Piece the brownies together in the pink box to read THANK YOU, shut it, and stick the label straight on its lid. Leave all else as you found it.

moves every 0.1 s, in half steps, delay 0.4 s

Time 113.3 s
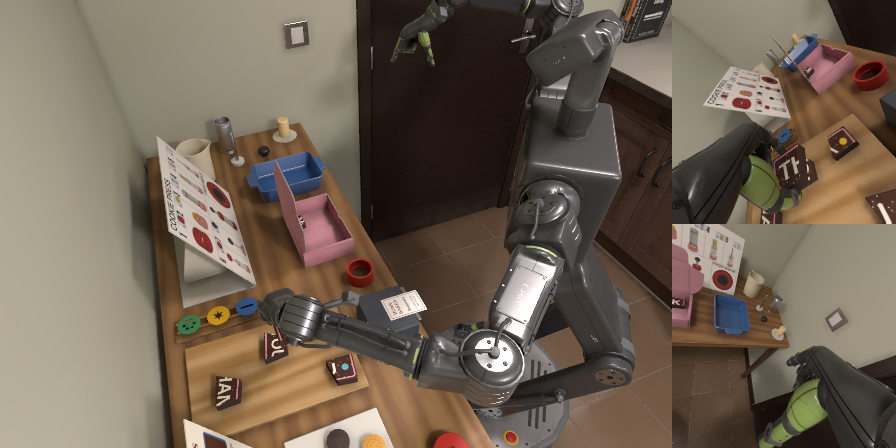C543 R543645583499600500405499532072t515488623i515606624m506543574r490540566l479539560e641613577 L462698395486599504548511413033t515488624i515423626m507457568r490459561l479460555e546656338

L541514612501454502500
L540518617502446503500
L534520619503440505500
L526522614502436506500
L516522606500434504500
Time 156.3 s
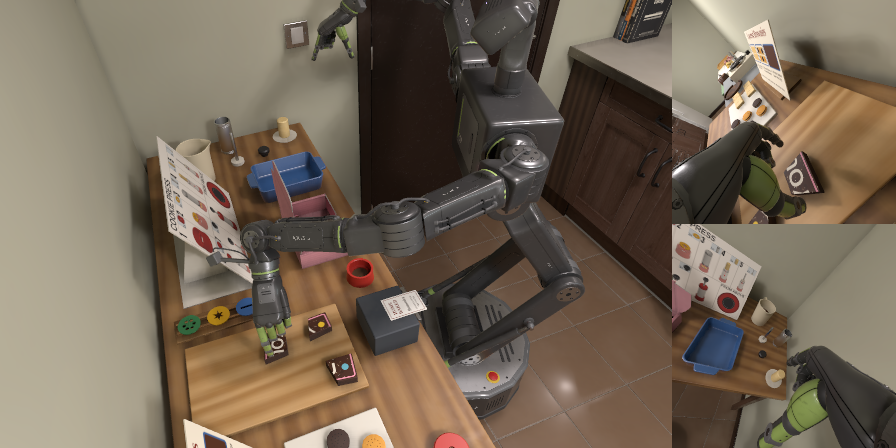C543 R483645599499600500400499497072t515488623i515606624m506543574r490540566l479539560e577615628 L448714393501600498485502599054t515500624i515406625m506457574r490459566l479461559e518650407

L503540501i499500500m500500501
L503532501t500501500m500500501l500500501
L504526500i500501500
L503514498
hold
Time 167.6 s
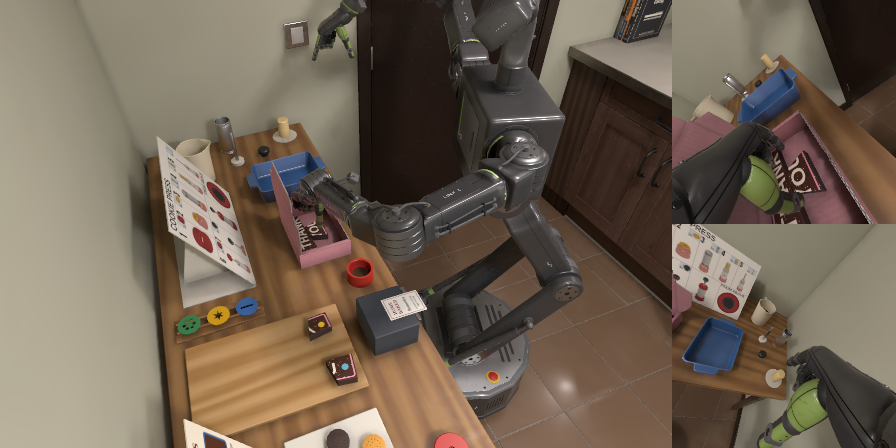C543 R483645599499600500400499497072t515488623i515606624m506543574r490540566l479539560e577614628 L468714491499600502537502407045t515494624i515413625m506457574r490460566l479461559e518652406

hold
L534474486t500505500i500495500e512478478
L563452469500502500500e533462452
L564446430501504502500e558472427
L557458392502504499500t500501500e578492414
L539466372502504499500e587500418
L525478365502506499500e589508428
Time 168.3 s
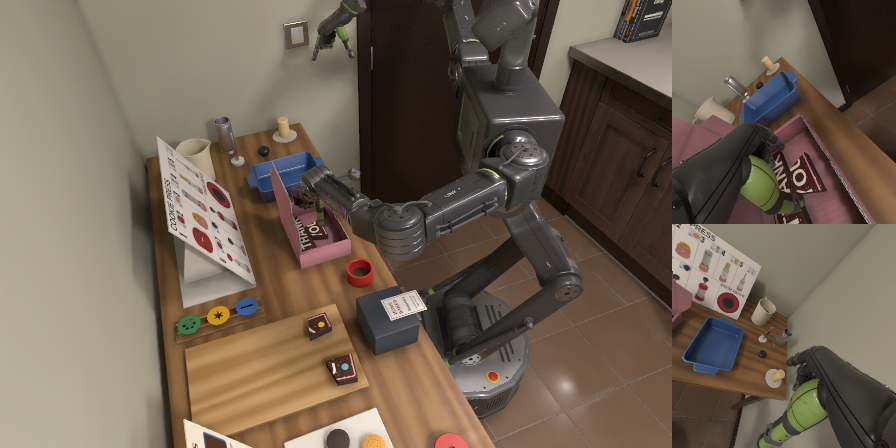C543 R483645599499600500400499497072t515488623i515606624m506543574r490540566l479539560e577613628 L473710489499600502537502407048t515497625i515410625m506457574r490460566l479461559e522647401

L516488363e583508444
L509492363500504500500
L505498361500506500500
L504500362
L502504363500504500500
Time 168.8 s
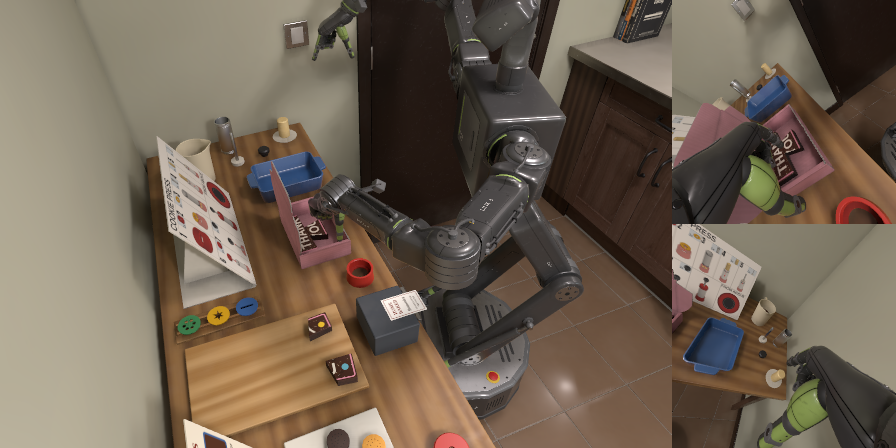C543 R483645599499600500400499497072t515488623i515606624m506543574r490540566l479539560e577614628 L484701458499600503533503406052t515499625i515408625m506457574r490460566l479461559e545647380

L502508363500504500500
L500514364500504500500e520500490
L501518366500504500500e506498498
L505524368500504500500
L510534375498504501500
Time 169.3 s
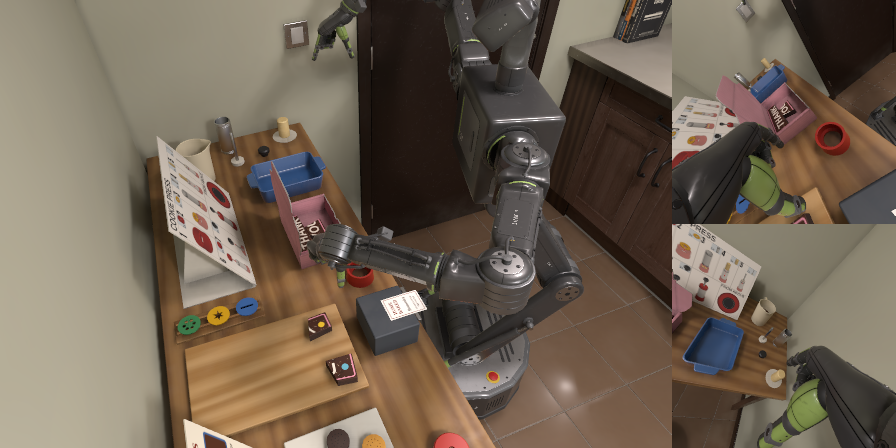C543 R483645599499600500400499497072t515488623i515606624m506543574r490540566l479539560e577614628 L484701420499600504530504405052t515499625i515408625m506457574r490460566l479461559e561650373

L517540397497504499500
L521540425
L514526460498502501500
L505508490
hold
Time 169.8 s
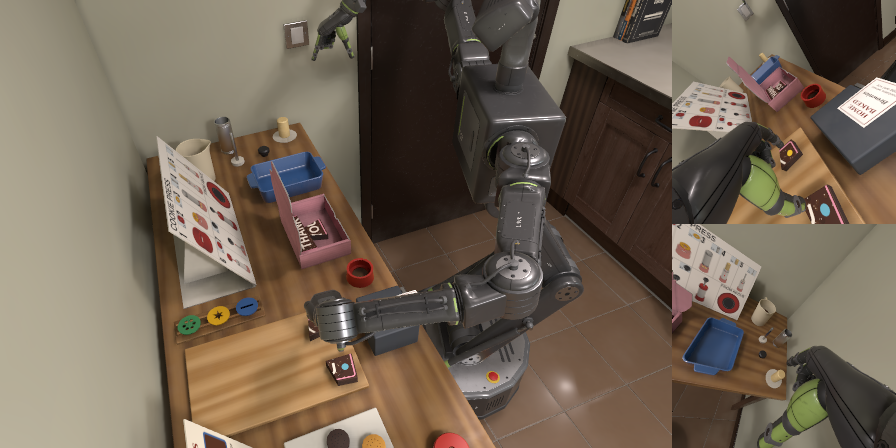C543 R483645599499600500400499497072t515488623i515606624m506543574r490540566l479539560e577614628 L485708387499600504527505404052t515499625i515408625m506457574r490460566l479461559e561651373

hold
hold
hold
L501498502
L502498503
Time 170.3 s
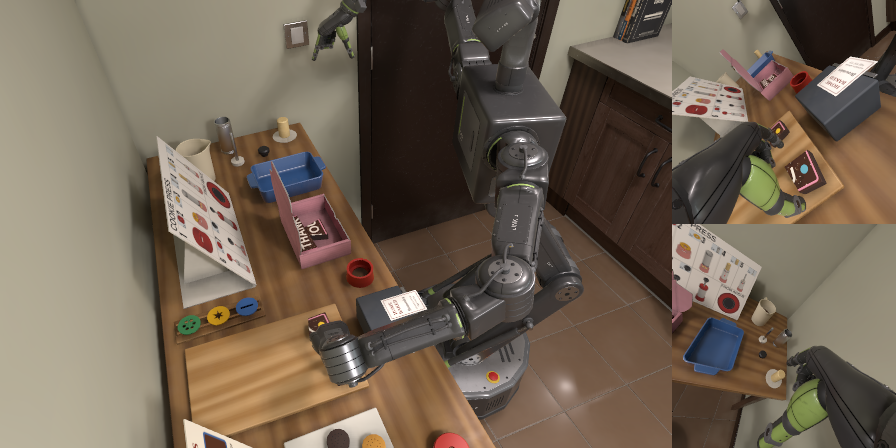C543 R483645599499600500400499497072t515488623i515606624m506543574r490540566l479539560e577614628 L488714377499600504525504403052t515499625i515408625m506457574r490460566l479461559e559653373

hold
hold
L501498502
hold
L503506501t500498500i500502500
L507524503t500496500i500505500m500500498r500500498l500500498
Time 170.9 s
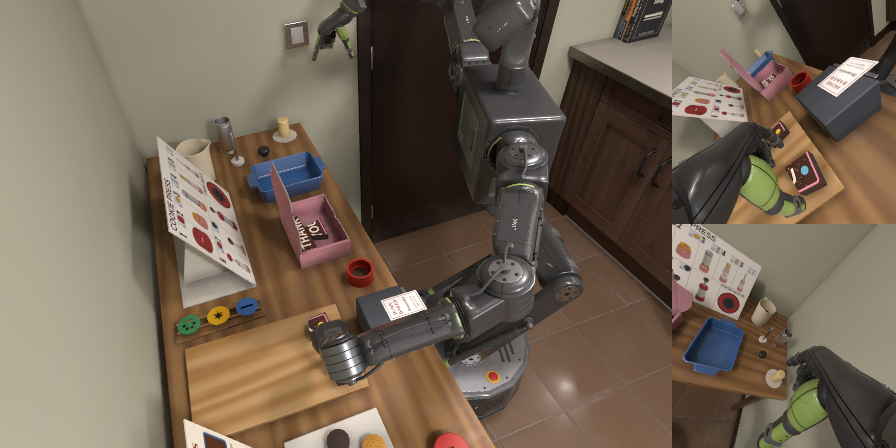C543 R483645599499600500400499497072t515488623i515606624m506543574r490540566l479539560e577614628 L488714377499600504525504403052t515499625i515408625m506457574r490460566l479461559e560653373

L505536504t500499500i500502500m500499500r500499500l500501500
L504538502t500495500i500505500m500500499r500500498l500500499
L503536501t500499500i499500500m500500501r500500501l500500501
L503532501i500499500
L503520501i500498500
L503508501
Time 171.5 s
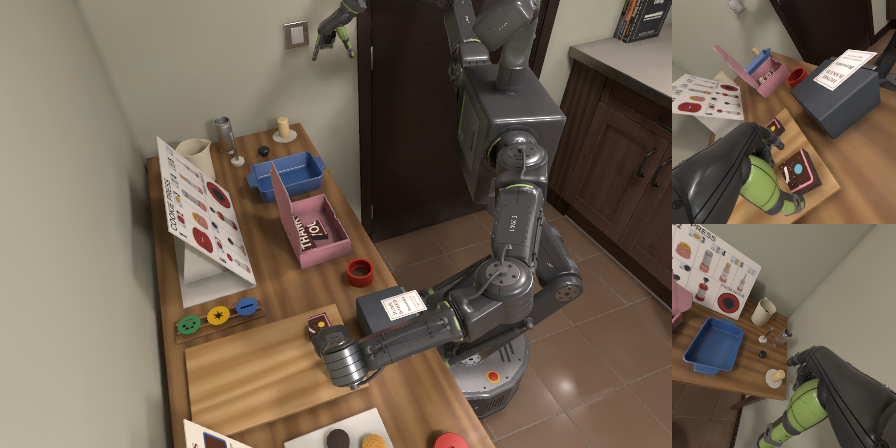C543 R483645599499600500400499497072t515488623i515606624m506543574r490540566l479539560e577614628 L488721378499600504525504403047t515496625i515412625m506456573r490460565l479461559e559656374

hold
hold
Lt500495500i500506500
Lt500489500i500512500
Lt500489500i500512500
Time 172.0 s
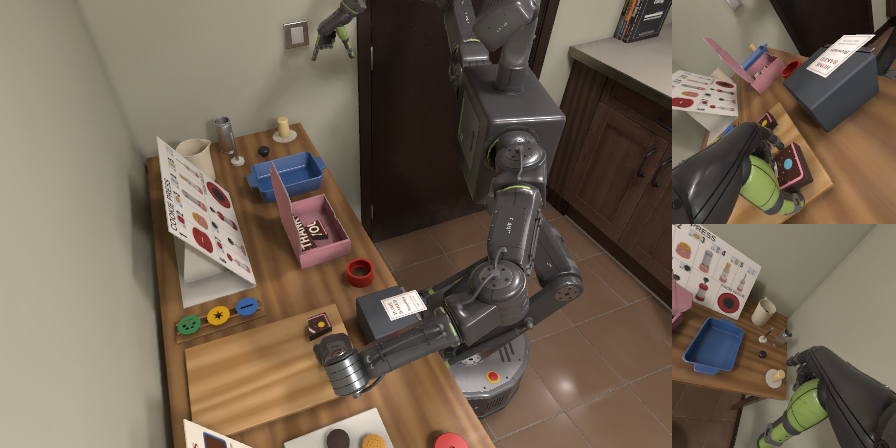C543 R483645599499600500400499497072t515488623i515606624m506543574r490540566l479539560e577614628 L488726378499600504525504403046t515495625i515411625m506456574r490460566l478461559e558658374

Lt500490500i500512500
Lt500499500i500502500
Lt501498500i501503500m500500498r500500498l501500498
Lm500500497r500500497
Lt500495499i500505499m500500497r500500497l501500497
L501496502i500505499m500500497r500500497
L501490502m500500497l500499498
L501482502t500495500r500499498
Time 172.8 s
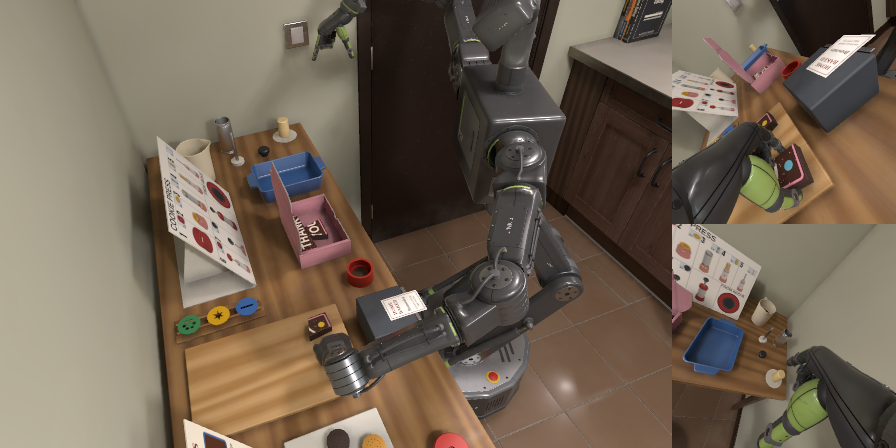C543 R483645599499600500400499497072t515488623i515606624m506543574r490540566l479539560e577614628 L488726378499600504525504403035t515488625i515420626m506456573r490460565l479461558e558658374

L503472501e505486497
L503462501e507482496
L503456501e509484496
L503460501
L501474502
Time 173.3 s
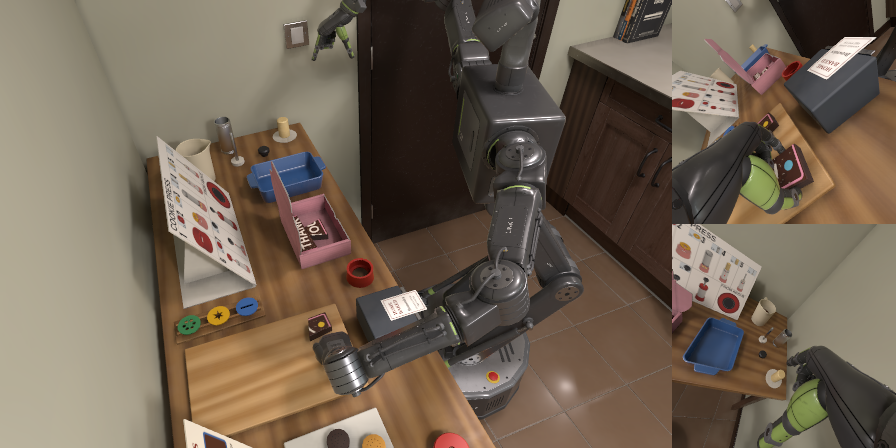C543 R483645599499600500400499497072t515488623i515606624m506543574r490540566l479539560e577614628 L488724378499600504525504403033t515487624i515422625m506456568r490459561l479460555e559656374

hold
hold
Lt500495500i501505500
L497496502500498500500
L472484511502492499500
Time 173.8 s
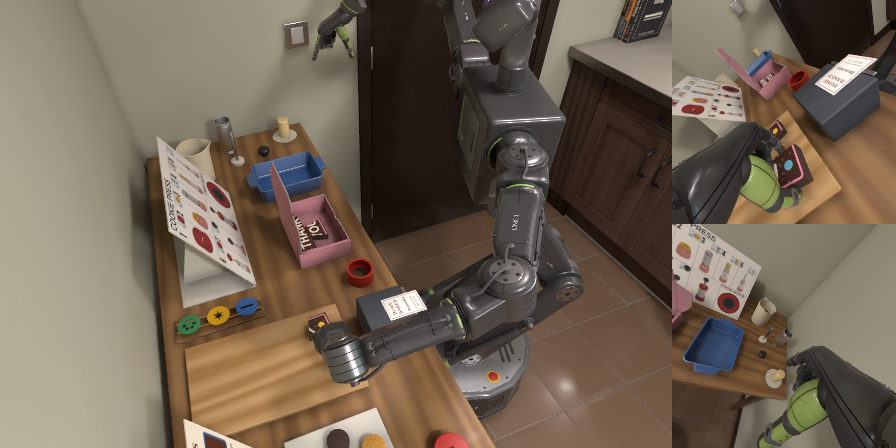C543 R483645599499600500400499497072t515488623i515606624m506543574r490540566l479539560e577614628 L488715378499600504525504403033t515487624i515422625m506456568r490459561l479460555e560653373

L444472527503486501500
L440468562502478503500
L454466594503472505500
L477466612506470506500e532482487
L499472620505470504500
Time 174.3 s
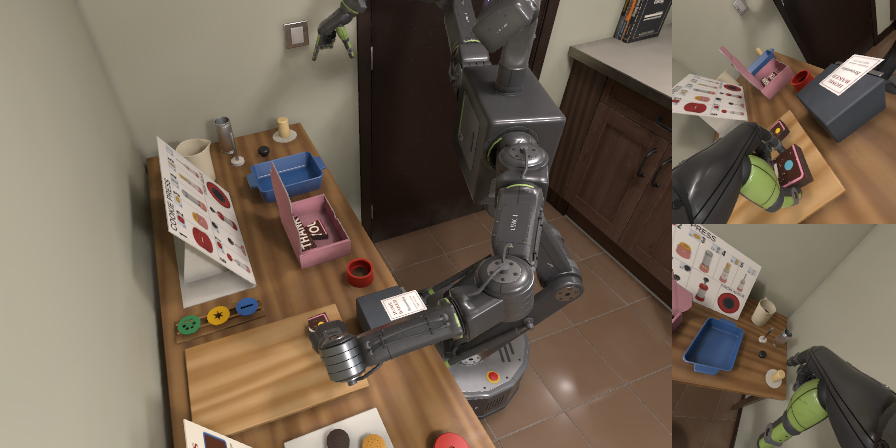C543 R483645599499600500400499497072t515488623i515606624m506543574r490540566l479539560e577614628 L484714380499600505529505404032t515486625i515422625m506456568r490459561l479460555e556653375

L513478623503472505500
L517484622503476505500
L523488621505478504500
L528490620505478504500
L531492618503478505500
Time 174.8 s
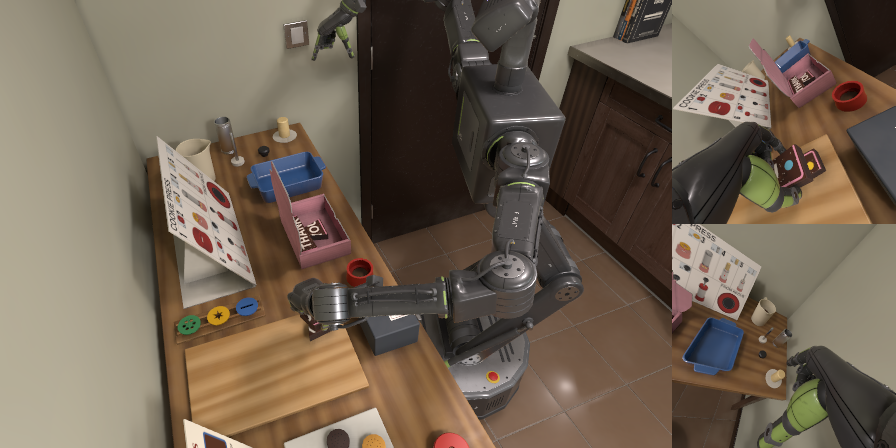C543 R483645599499600500400499497072t515488623i515606624m506543574r490540566l479539560e577614628 L475706407494600507553509415032t515486625i515423625m506456568r490459561l479460555e562650372

L532494613502480503500e477492508
L529500593504482502500e469492511
L524506570504484502500
L513506539501488502500
L506502513
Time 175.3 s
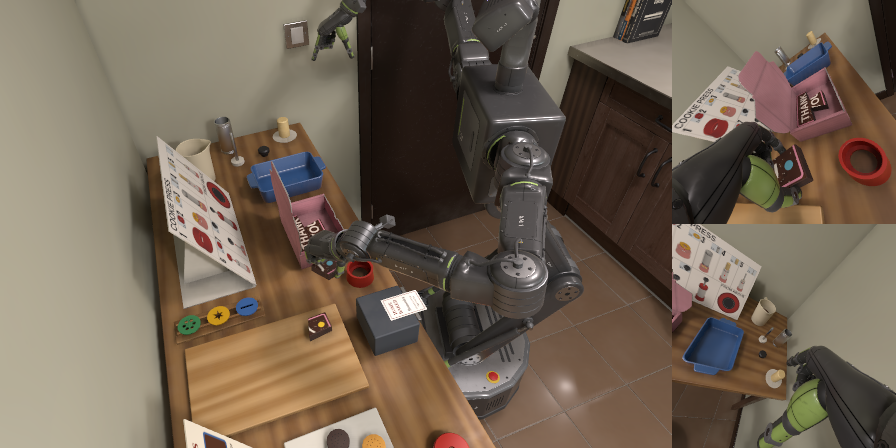C543 R483645599499600500400499497072t515488623i515606624m506543574r490540566l479539560e577614628 L482704440488599508568514428031t515486625i515423625m506456568r490459561l479460555e561649373

hold
hold
hold
hold
L501498497
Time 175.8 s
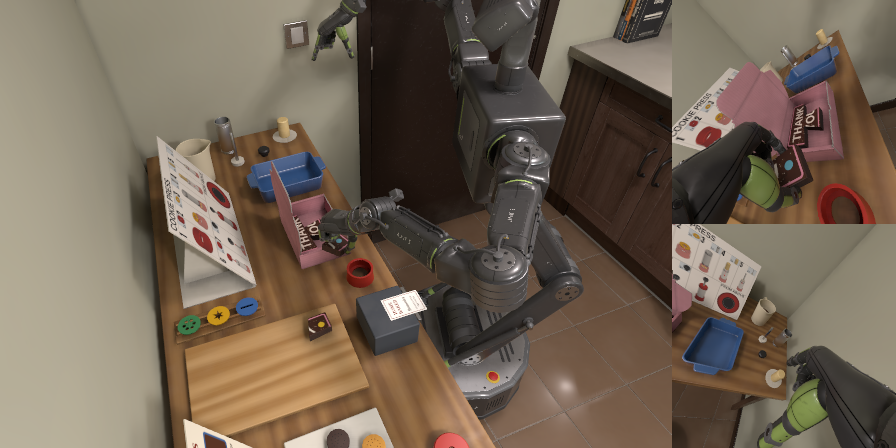C543 R483645599499600500400499497072t515488623i515606624m506543574r490540566l479539560e577614628 L486705454486599507575515435031t515486625i515423625m506456568r490459561l479460555e556649374

hold
hold
L503496498
hold
hold
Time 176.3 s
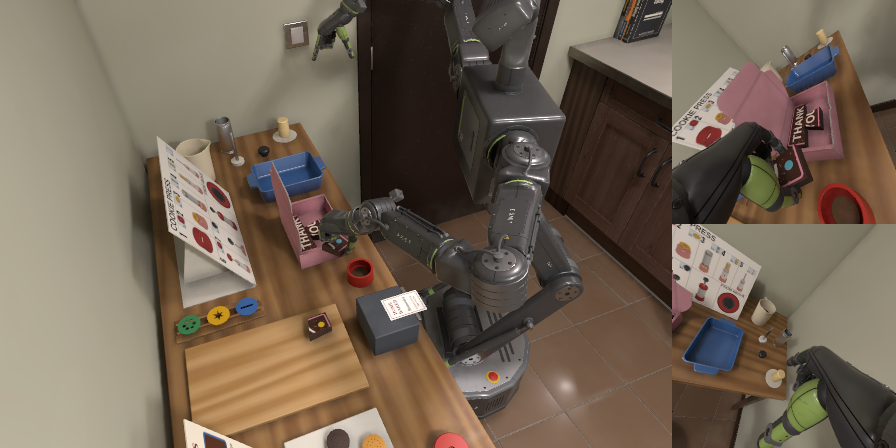C543 R483645599499600500400499497072t515488623i515606624m506543574r490540566l479539560e577614628 L486705453486599508575515435031t515486625i515423625m506456568r490459561l479460555e556649374

B500499503
B502494512
B504487526
B506479540
B508473551
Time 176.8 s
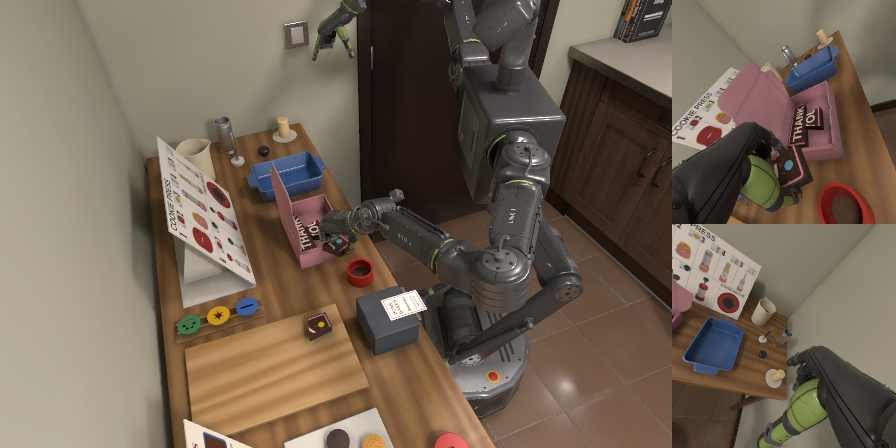C543 R483645599499600500400499497072t515488623i515606624m506543574r490540566l479539560e576614628 L486705453486599508575516436031t515486625i515423625m506456568r490459561l479460555e557649374

L500498507 B510469561
B512466567
Lt501496499 B512464571
B512464571
B512466569
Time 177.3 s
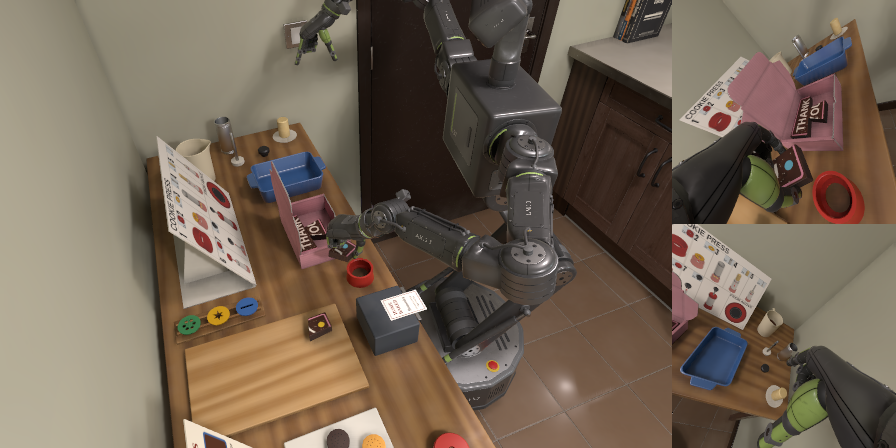C543 R464645591499600500402499481072t515488623i515606624m506543574r490540566l479539560e552614635 L491705448485599505584516449031t515486625i515423625m506456568r490459561l479460555e574649381

B511469562
B509473554
B507478543
B505485530
B502492516
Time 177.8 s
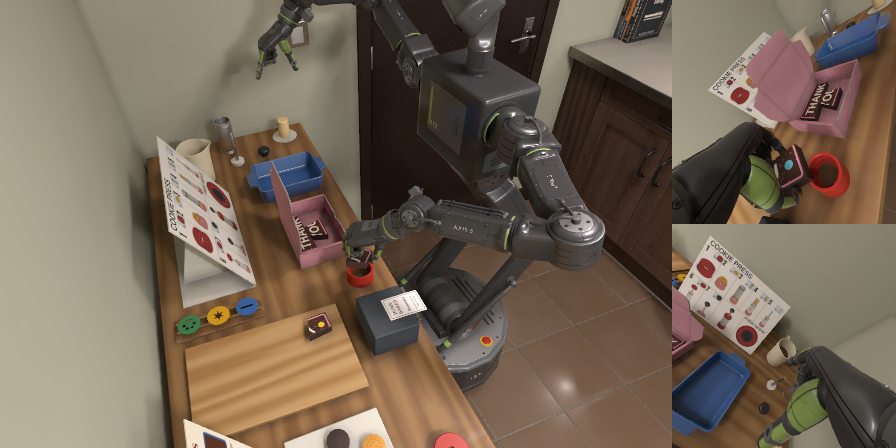C543 R437646573499600500410499455072t515488623i515606624m506543574r490540566l479539560e510614638 L501705441484599501595515472031t516486624i515423625m506456568r490459561l479460555e598649399

hold
hold
hold
hold
hold
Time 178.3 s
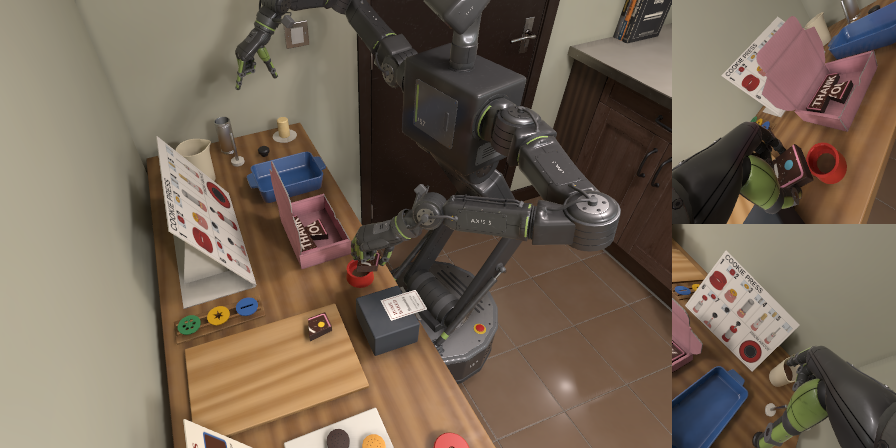C543 R428645563500600500415499447072t515488623i515606624m506543574r490540566l479539560e495613636 L505705439484599500597515482031t516486624i515423625m506456568r490459561l479460555e607649407

hold
hold
hold
hold
hold
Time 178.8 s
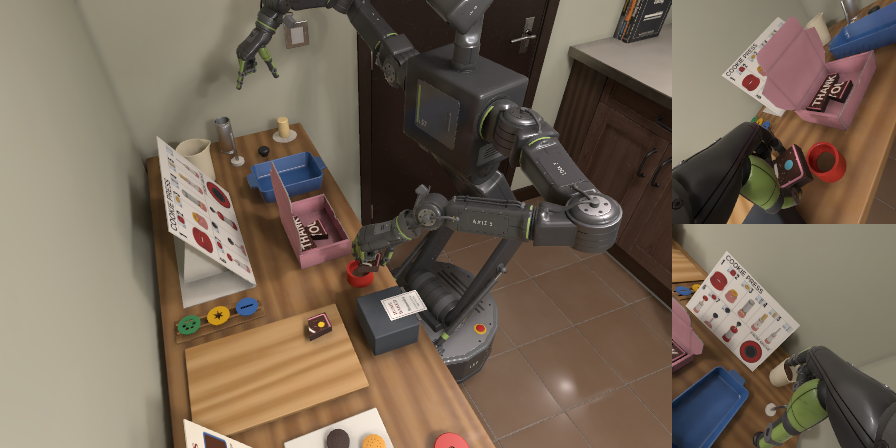C543 R429646563499600500415499447072t515488623i515606624m506543574r490540566l479539560e495614636 L505705439484599500597515482031t516486624i515423625m506456568r490459561l479460555e606649406

L481486529501494502500
L456476561501488502500
L439482590501484502500
L430492609501482502500
Re500500500 L428500618502478503500e344518524
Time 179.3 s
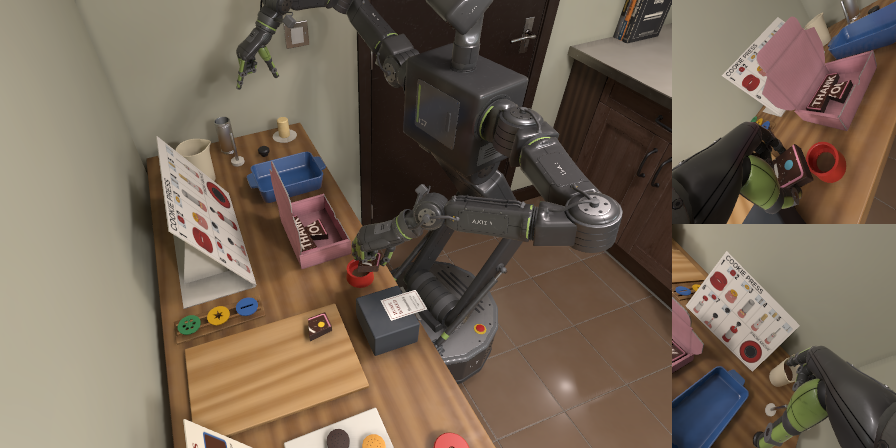C543 R429645563499600500415499447072t515488623i515606624m506543574r490540566l479539560e495614636 L503704441484599500597516484031t516486624i515423625m506456568r490459561l479460555e603649406

L431504618502474506500e338524545
L434508619500472507500e342530561
L436512618501472509500e347532587
L436520618501468509500e356540609
L438524614501466509500e375544624
